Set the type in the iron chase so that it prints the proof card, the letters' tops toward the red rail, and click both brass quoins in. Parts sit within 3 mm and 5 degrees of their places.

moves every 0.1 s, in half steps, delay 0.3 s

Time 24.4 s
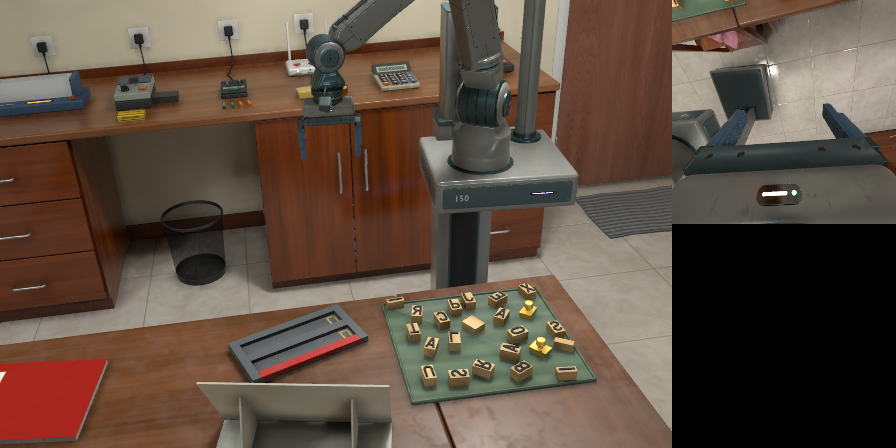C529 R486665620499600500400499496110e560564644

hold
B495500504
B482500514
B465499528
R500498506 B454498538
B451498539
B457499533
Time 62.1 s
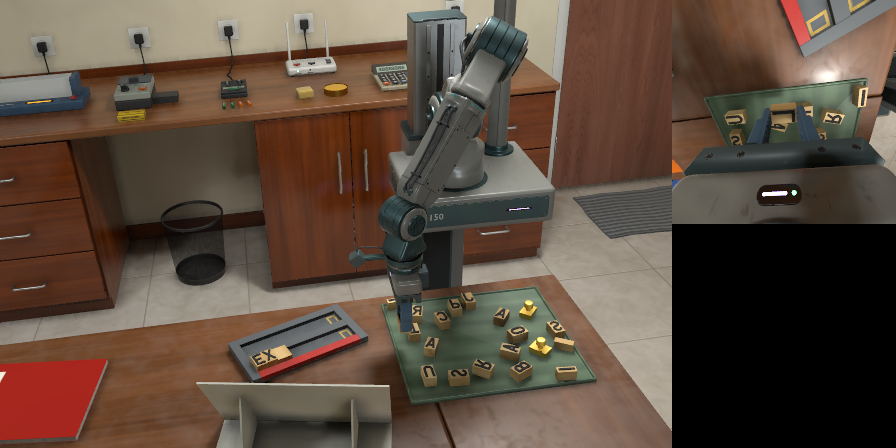C529 R513717531500600500486500599035e558596572

R375500495500472500500
R385506496500476500500
R401510497499480501500
R426518498499486501500
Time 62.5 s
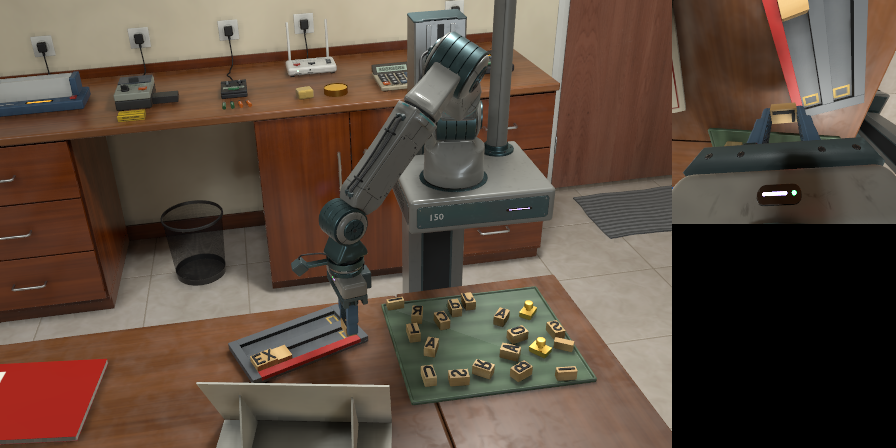C529 R486717531500600500466500594035e541603569

R450522498499492501500
R474516498
hold
R501500501500500500500
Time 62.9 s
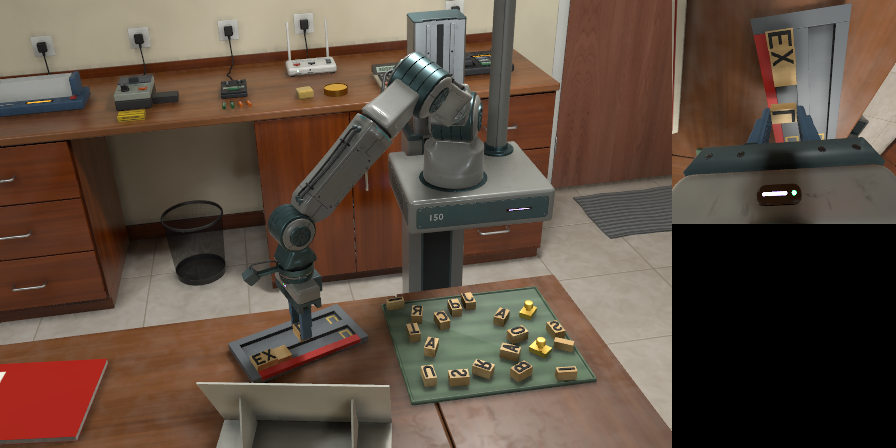C529 R467720530500600500454500589035e528611569

R503500500
R501502499
R501508499500498500500
R503516500
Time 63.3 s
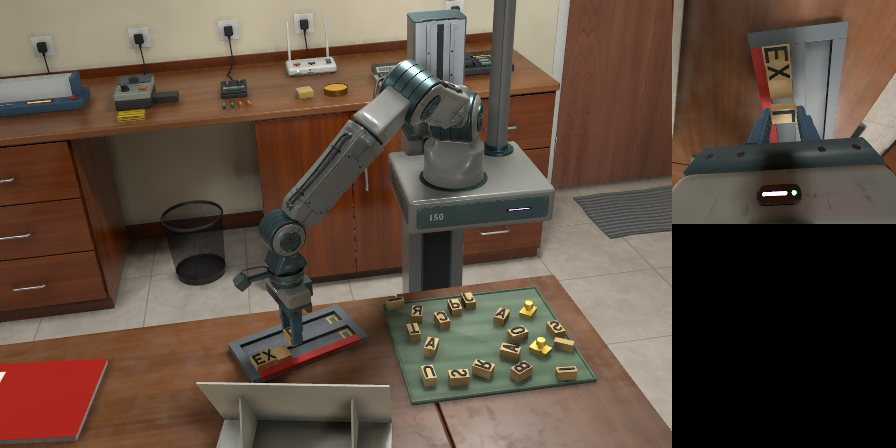C529 R465721530500600500453500588035e527612569

R503524500
R501526499
R499524499
R497520500
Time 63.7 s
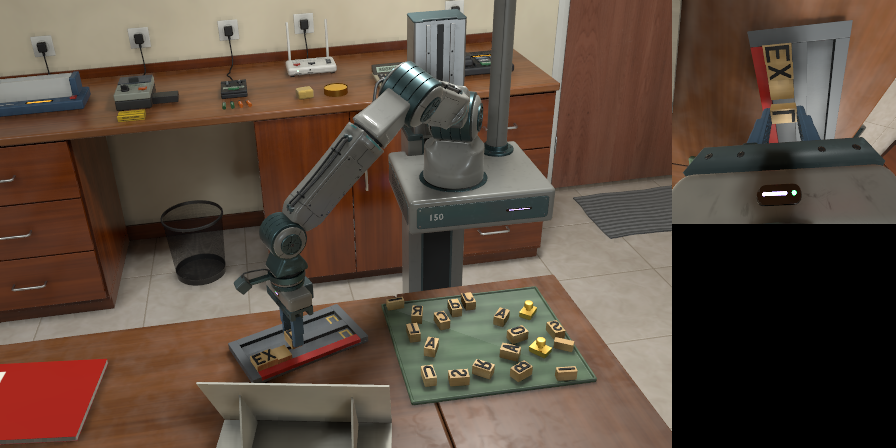C529 R465724530500600500452500588035e527614568

R496514499
R497508497
R497504497
hold
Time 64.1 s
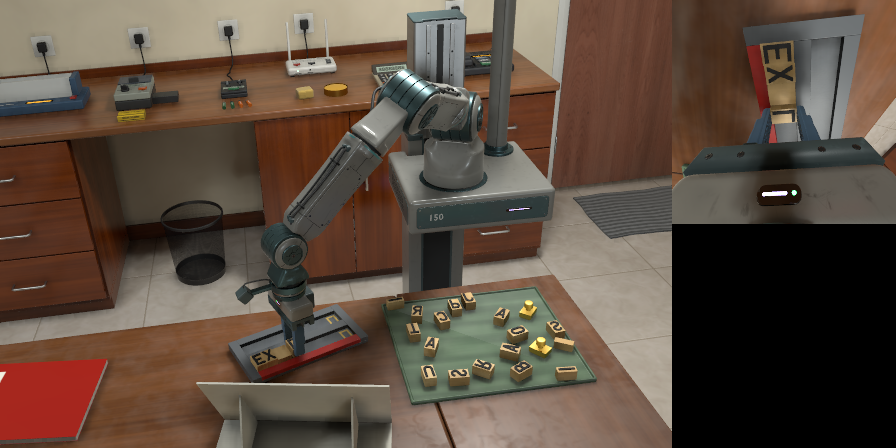C529 R465728530500600500452500588035e525617567

hold
R500500500500500500510
R500500500500500500509
hold
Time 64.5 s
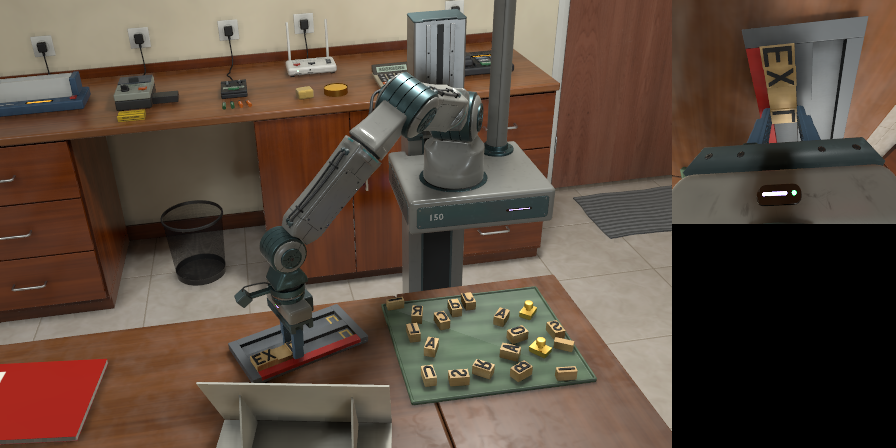C529 R464729530500600500452500588035e525617567

hold
R503488503
R506464505
R525452520500486500500
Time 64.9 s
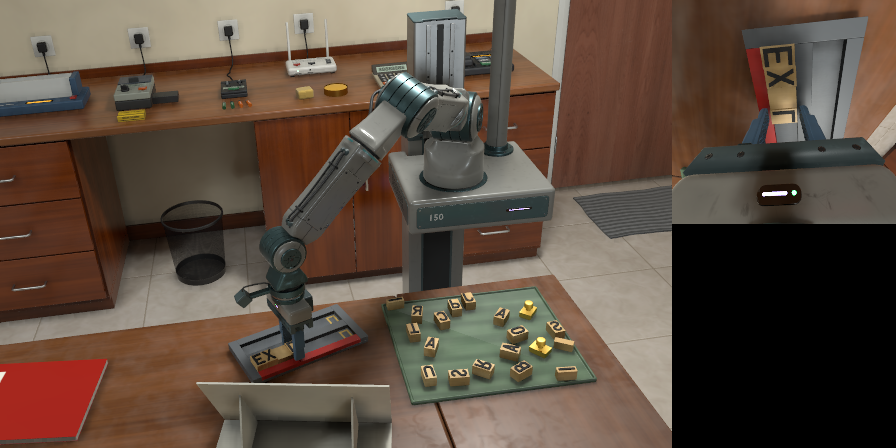C529 R464729529500600500452500588044e525617567

R556458542500464500500
R584474559500446500500
R594486566500436500500e539422540
R594496569500430500500e532432542
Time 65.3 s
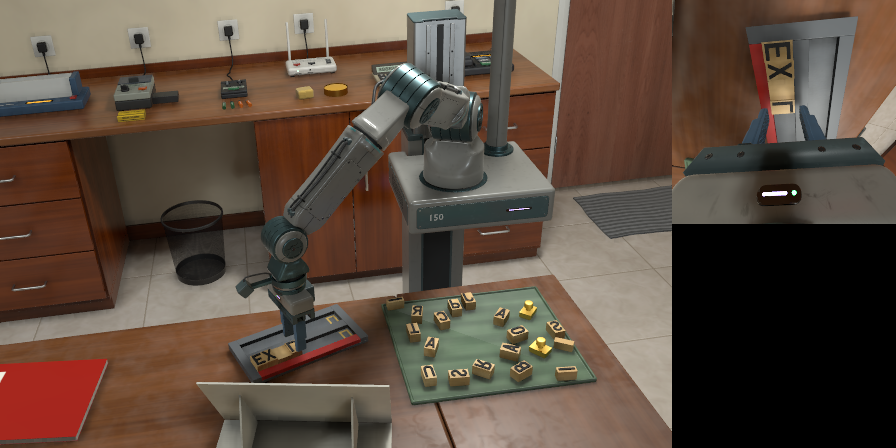C529 R468722533500600500446500584044e529607571

R594500569501428499500
R594500569501428499500
R594500569500428500500
R591502566500432500500
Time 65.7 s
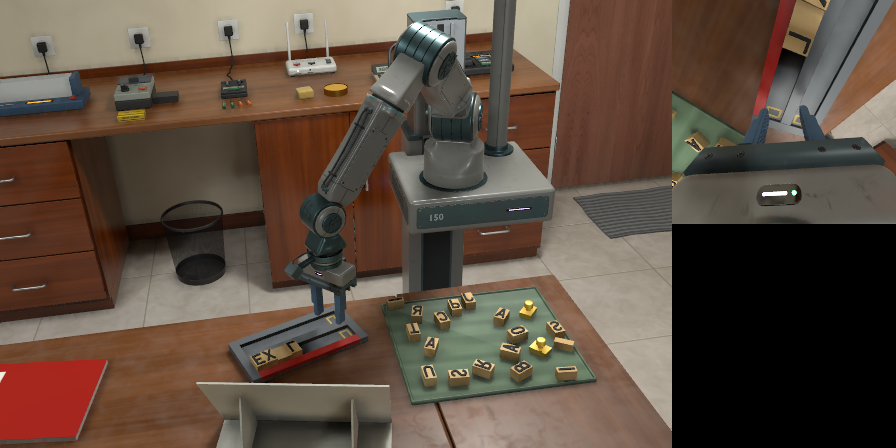C529 R488720546500600499413500550044e536591580

R582504561501438499500
R568510550503450500500
R550516537500468500500
R531514522500484500500
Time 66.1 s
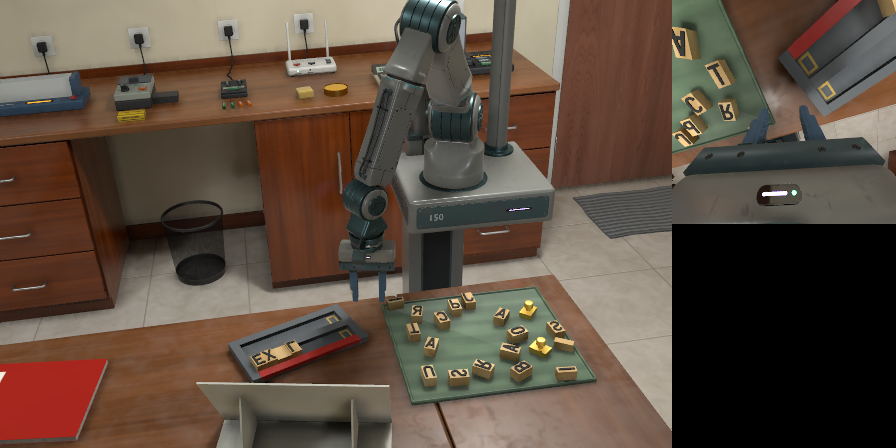C529 R508720560500600499400500500044e538582590

R512506511501494499500
hold
R500500500500500500500
hold
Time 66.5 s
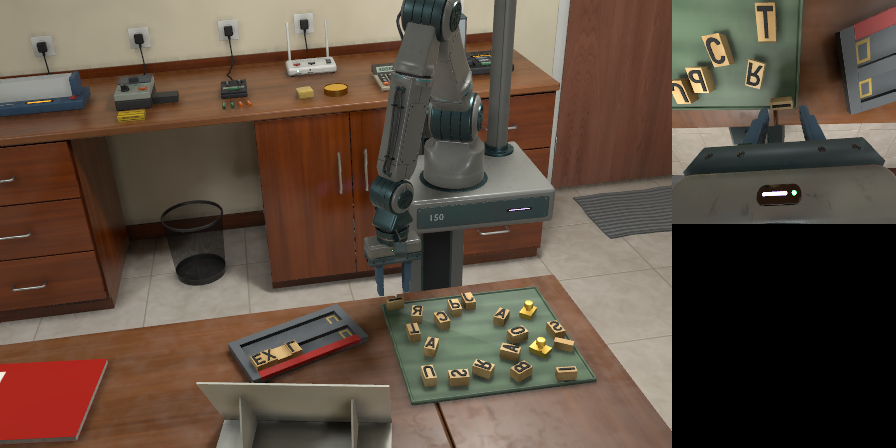C529 R517722567500600500402500479044e538581591

hold
R500510497
R498522496
R500528497
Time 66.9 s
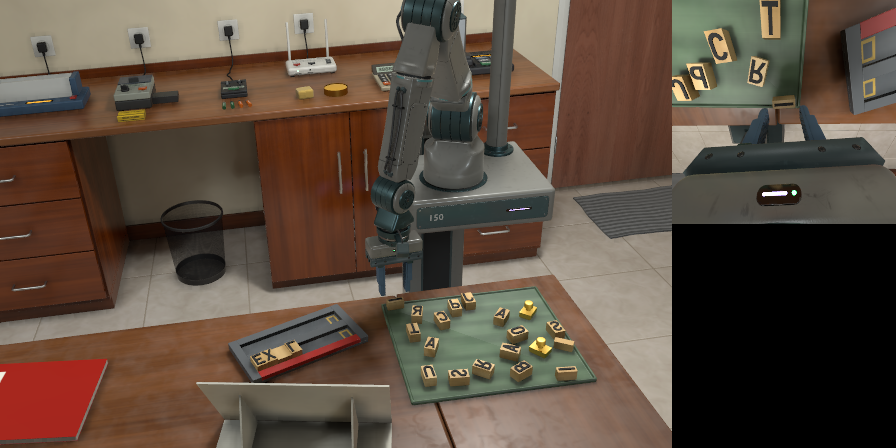C529 R517722567500600500402500478044e538581591

R500526500
R500520500
R500514500
R500506500
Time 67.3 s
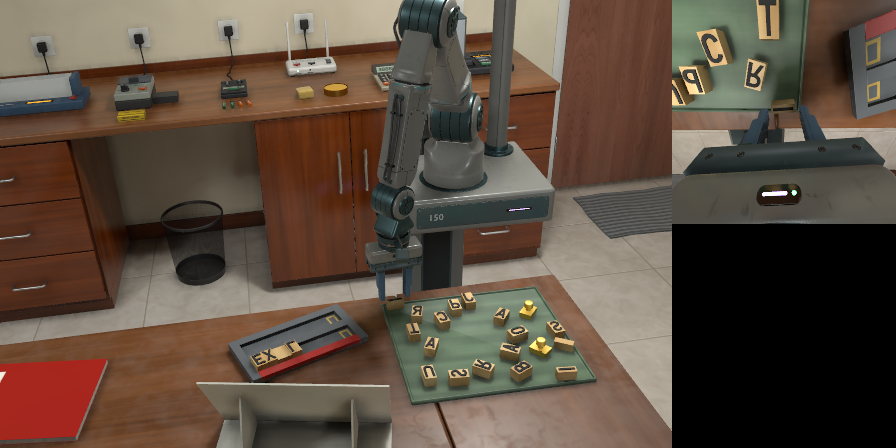C529 R517727567500600500402500479044e536584587

R500502500
hold
R500502500500502500483
hold
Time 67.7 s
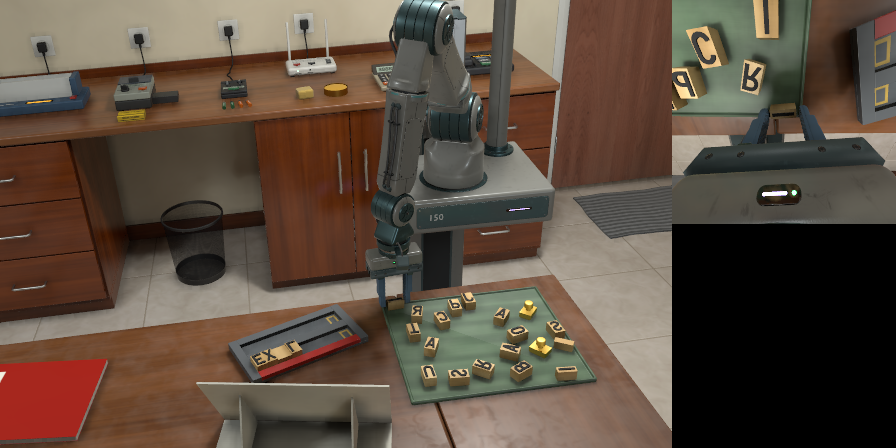C529 R517729567500600500402500479044e534586586

R500500500500500500500
hold
hold
hold
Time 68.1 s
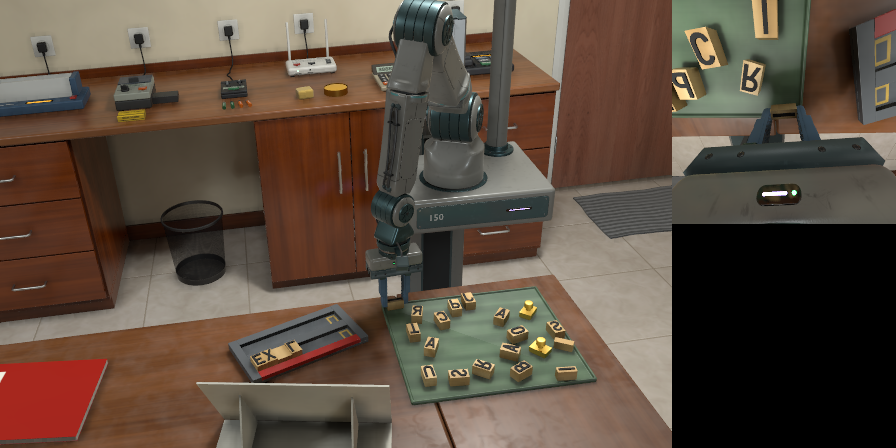C529 R517730567500600500402500479035e534586586

R500474500
R494448497500502500500
R471438479500516500500
R441448458500534500500
R422468440501554499500
R415486436500568500500
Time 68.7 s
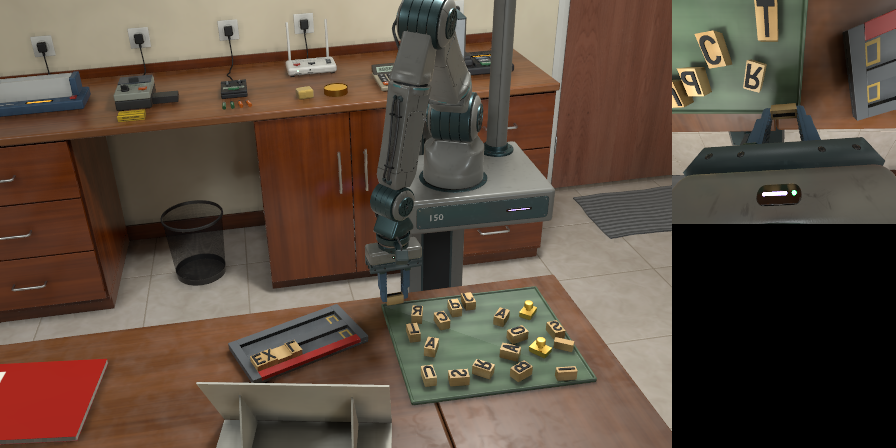C529 R516723566500600500402500481035e538581591

R413496435500572500500
R413500435500572500500e493550448
R412500437499572501500
R415502436499572501500
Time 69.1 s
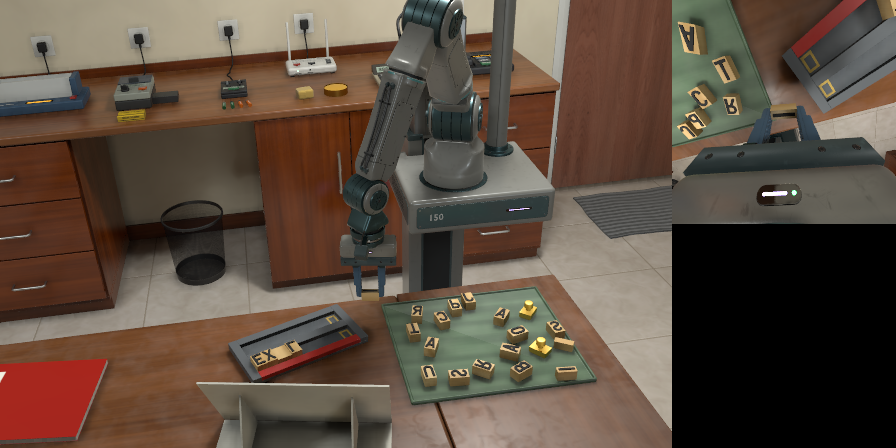C529 R499717554500600500403500523035e538586585

R418506439500570500500
R423512445500564500500
R441520458499546501500
R460524472499528501500
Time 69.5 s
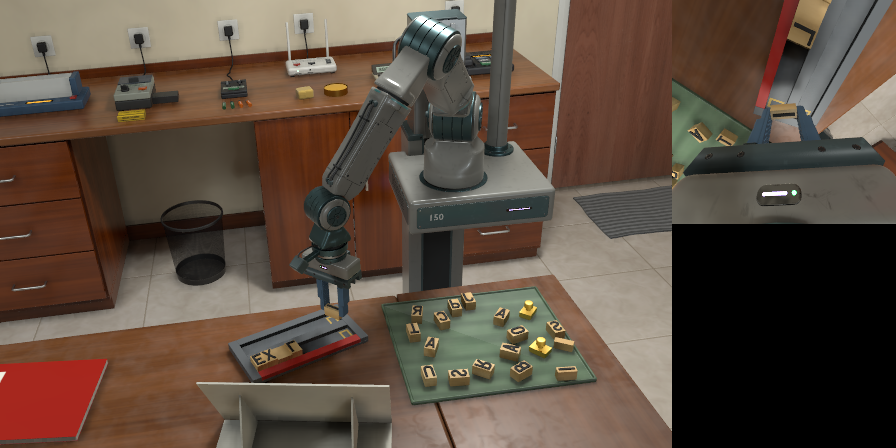C529 R481717541500600500428500569035e534599574

R481518485499514501500
hold
hold
R501498501
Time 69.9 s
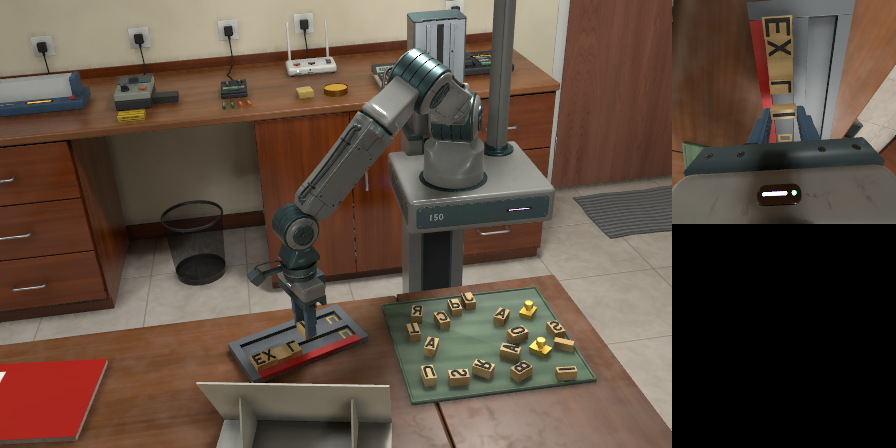C529 R470721533500600500452500588035e530609569

hold
R500506500
R501514501
R500522500
